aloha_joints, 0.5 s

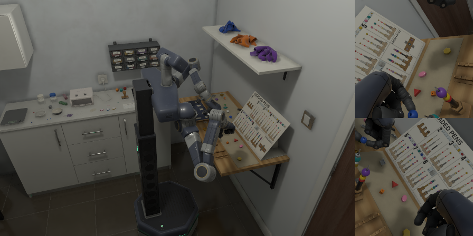R joints 82 67 -50 136 90 -98 15, 320 -231 1066, 0 0 -100, 87 49 0, 13, tips 17 27 106, 18 66 108, 6 43 74, -10 40 66, -21 39 59. L joints 29 104 -85 126 71 -67 65, 349 -13 1034, 0 0 -100, -76 65 0, 3, tips 17 -33 106, 18 -59 108, 7 -44 68, -10 -41 61, -21 -40 55. Torso joints 578. Base. Camera -297 -1358 2062, 23 79 -57, 96 -28 0
[0.503, 1.811, -1.486, 2.196, 1.236, -1.173, 1.128, 0.03, 0.017, -0.033, 0.106, 0.018, -0.059, 0.108, 0.007, -0.044, 0.068, -0.010, -0.041, 0.061, -0.021, -0.040, 0.055, 1.438, 1.175, -0.875, 2.375, 1.572, -1.710, 0.264, 0.14, 0.017, 0.027, 0.106, 0.018, 0.066, 0.108, 0.006, 0.043, 0.074, -0.010, 0.040, 0.066, -0.021, 0.039, 0.059, 0.578, 0.000, 0.000, 0.000]

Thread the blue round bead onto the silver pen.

[0.464, 1.818, -1.497, 2.190, 1.226, -1.178, 1.164, 0.01, 0.017, -0.035, 0.105, 0.018, -0.057, 0.107, 0.007, -0.044, 0.069, -0.010, -0.041, 0.061, -0.020, -0.039, 0.056, 1.439, 1.175, -0.874, 2.375, 1.573, -1.710, 0.264, 0.14, 0.017, 0.027, 0.106, 0.018, 0.066, 0.108, 0.006, 0.044, 0.073, -0.010, 0.040, 0.066, -0.021, 0.039, 0.059, 0.578, 0.000, 0.000, 0.000]
